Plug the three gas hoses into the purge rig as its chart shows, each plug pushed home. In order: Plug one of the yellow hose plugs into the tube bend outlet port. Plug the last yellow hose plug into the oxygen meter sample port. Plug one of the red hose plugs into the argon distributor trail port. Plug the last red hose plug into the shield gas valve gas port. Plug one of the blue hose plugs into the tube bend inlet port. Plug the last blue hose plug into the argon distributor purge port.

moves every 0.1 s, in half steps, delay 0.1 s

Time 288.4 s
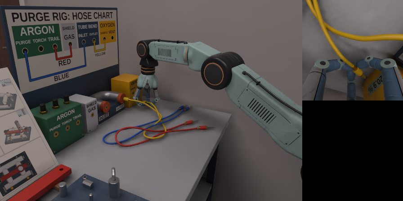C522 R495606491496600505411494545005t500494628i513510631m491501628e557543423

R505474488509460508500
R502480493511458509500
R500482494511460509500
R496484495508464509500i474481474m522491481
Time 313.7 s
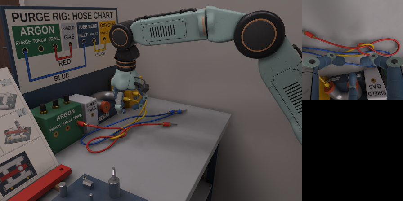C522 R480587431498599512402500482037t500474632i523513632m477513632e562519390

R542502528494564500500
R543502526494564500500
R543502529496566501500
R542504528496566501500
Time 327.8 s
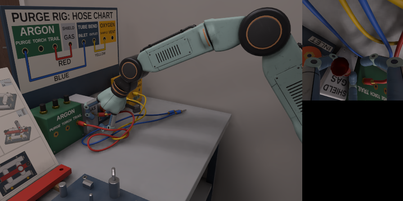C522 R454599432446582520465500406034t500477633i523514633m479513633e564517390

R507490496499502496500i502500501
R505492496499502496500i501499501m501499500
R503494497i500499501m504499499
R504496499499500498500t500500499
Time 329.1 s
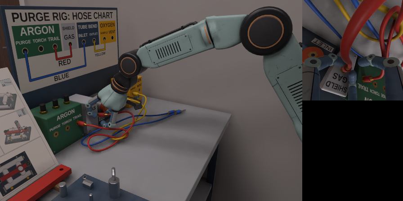C522 R456597432450584520463500407027t500476633i518510633m483510633e565517389

R506494500497496497500t500501500i495497500m505497500
R503496500i495497500m505497500
Ri495497500m505497500
R502498499i495497499m505497499
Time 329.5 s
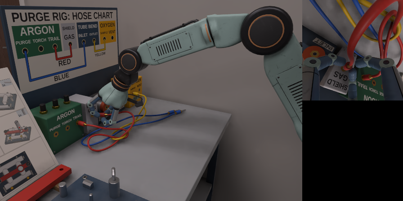C522 R457595432451585518465500406019t500476633i512507633m488507633e565517389

Ri495497499m505497499
Ri495497499m505497499
Ri496498500m500501500
Rt500509496i494497495m506496495
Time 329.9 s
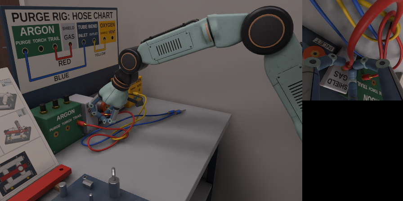C522 R457595432451585518465500406011t500475633i507503633m493504633e565517389

Rt500517490i484492484m516491484
Rt500523485i477487473m524486473
Rt500522485i477487473m524485472
Rt500518489i480488479m522487478
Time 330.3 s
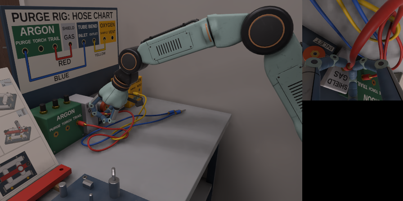C522 R457595432451585518465500406006t500480631i505503631m494504631e565517389

Rt500515492i483490484m519488483
hold
Ri482490483
hold
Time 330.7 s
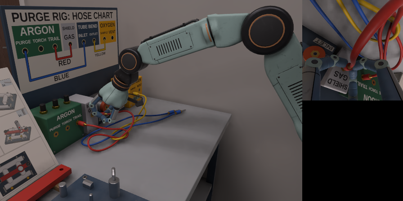C522 R457595432451585518465500406006t500480632i505503631m494504632e565517389

hold
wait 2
R497504497501502502500
R495506494503508503500
R495510494504512505500
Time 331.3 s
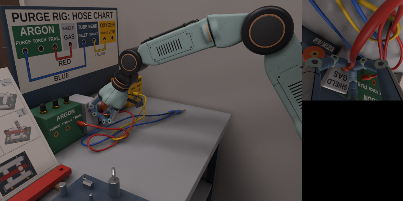C522 R457596431451585519464500407006t500480632i505503631m494504632e565517389

R493512495504512507500t500518489i480489479m521487478
R493510498503510510500t500520487i478488476m523486475
R490506501506508513500t500521485i476487473m525485471
R490506503509508514500m525485472
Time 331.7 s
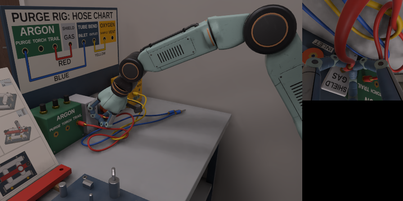C522 R455597431447581526456500410006t500480632i505503631m494504632e566516388

R490504503509506514500i477486473
R490504503506504510500t500523484i476486473
R493502504504502507500
R493500504501502504500
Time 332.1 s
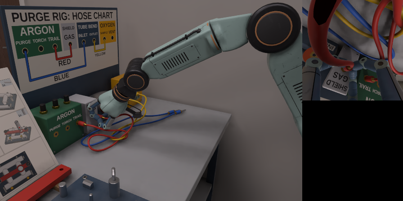C522 R454597431442575532452501412006t500481632i505503631m494504631e567515387

hold
Rm526484472
hold
hold
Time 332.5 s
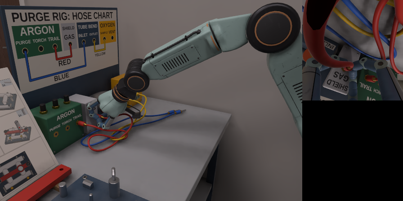C522 R454597432441574533452500412005t500481632i505503631m494504631e567515387

hold
hold
R493502504504498505500
R490502506505498509500
R482502510506498510500
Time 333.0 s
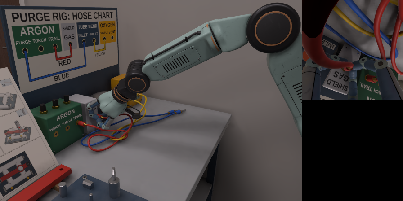C522 R453598432439572533452501412005t500481632i505503631m494504632e566515387

R476500512506498510500
R476500512504498507500
R478502511
hold
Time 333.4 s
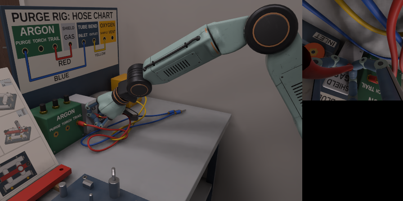C522 R451597433435567535453500412005t500481632i505502631m495504631e566516387

hold
hold
R488500507503500503500
R485500507502500506500
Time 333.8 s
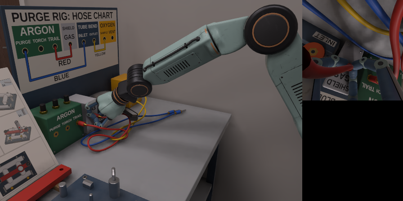C522 R450597434434567535454501411005t500481632i506502631m495504632e565516387

R485500507502502506500
R485500507502502506500
R485500507i474486472
hold
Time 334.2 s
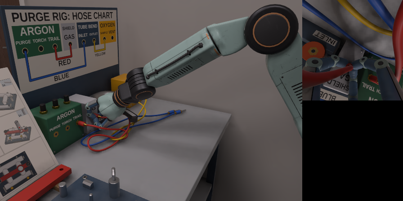C522 R450597434432563536454501411005t500481632i506502632m496504632e565516387

hold
hold
R493500504500500500500t500512493i484492487m514491487
R497502500t500499500i499500500m501500500
R502502499500498500500t500498500i502501500m498501500
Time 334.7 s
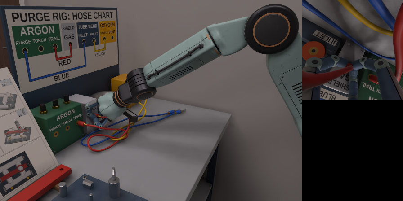C522 R450597434431563536454501411005t500481632i506502632m496504632e566516387

R506502498t500496500i503502500m497502500
R507502496t500491501i512508500m486507499
R507500496t500487501i518511499m481509499
R509498498t500493500i519512499
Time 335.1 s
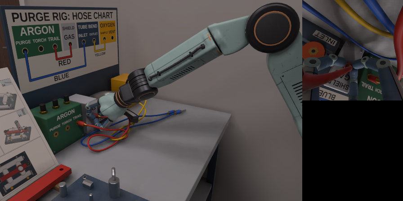C522 R451597433431563536454500411021t500473633i512507632m488509632e567515387

R510494497499500498500t500502499i515509499m489504501
R513484497498500494500t500506499i511506499m493502501
R516476494497500490500i507504500m495500501
R520474493493500485500i504502501m498500501
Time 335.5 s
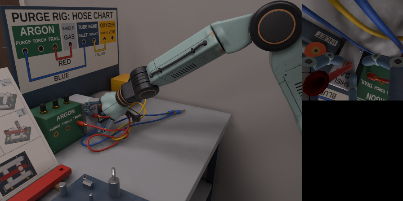C522 R453596433432564536454501411042t500471633i527516631m476514632e569514386

R523472493488502479500t500501500m501499501
R526468497484504472500i501500502m503499500
R526468497480504467500i500499502
R526468499480504467500i500499502
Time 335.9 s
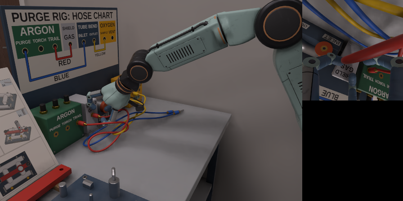C522 R457590433444576532451501413042t500473632i527516632m475514633e570513386

R525466502480504467500
R523468502480504470500i500499500
R514480504485504476500i497498499
R508488504490502482500
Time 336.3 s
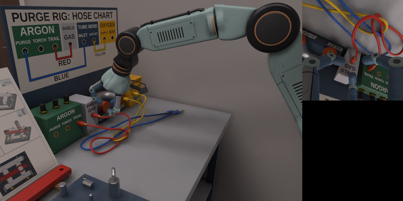C522 R463584432464591522448500415040t500473632i526515633m477513632e566516388

hold
hold
hold
R507500505496502498500t500494501i506504503m493504503
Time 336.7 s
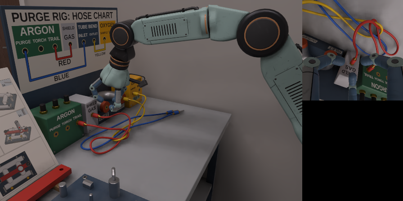C522 R464583433471594519447501415038t500473632i524513633m477513632e563518390

R515500511493506498500t500490508i516510514m484509514
R526504522488510495500t500479514i517510513m483510513
R537506529482514494500i513507509m487507509
R542510535479516494500
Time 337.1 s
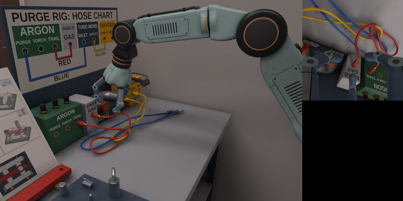C522 R467583435474595515444497417066t500462641i537521644m463521644e563518391

R547512537478518492500i502501501
R547514537476520494500
R544518536478520495500
R542524535478518495500
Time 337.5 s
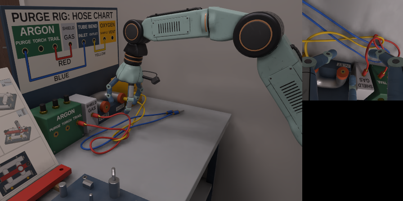C522 R477586443479598502432487427081t500452647i542524647m458524646e565519396

R540532532479516497500
R533538527483514499500
R525540521486512499500
R516532513492508499500
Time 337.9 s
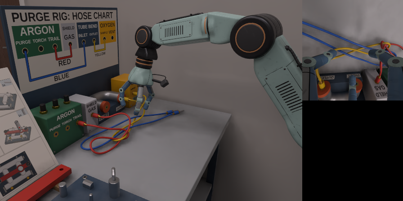C522 R486592449481598489424478439081t500451647i542524647m458524646e565521402

R509520508496504498500
R505510503
R501504502500500500500
hold
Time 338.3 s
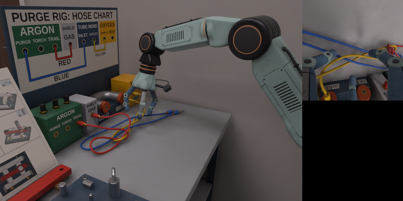C522 R488597451481597486421476443081t500451647i542524647m458524646e565522404

hold
hold
R498504501
R498508501
R497510503
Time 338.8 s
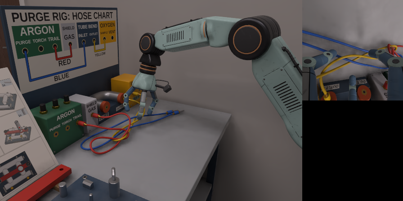C522 R488598451481597486421476443081t500451647i542524647m458524646e565522404

R497510503
R498512501
R498512501
R500510503501502502500
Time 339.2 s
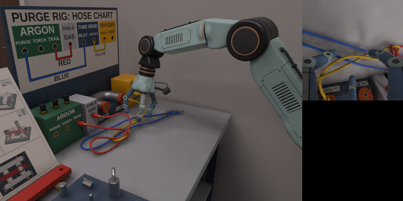C522 R488600452481597486421476443081t500452647i542524647m458524646e564523405

R500510503
R498510501
R498512501
R498512501
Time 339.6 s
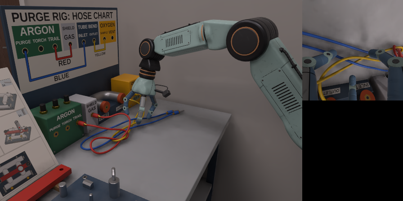C522 R487602452480597486421476444081t500452647i542524647m458524646e564523405

R500512500
R500512500
R500512500t500499500
R500510500
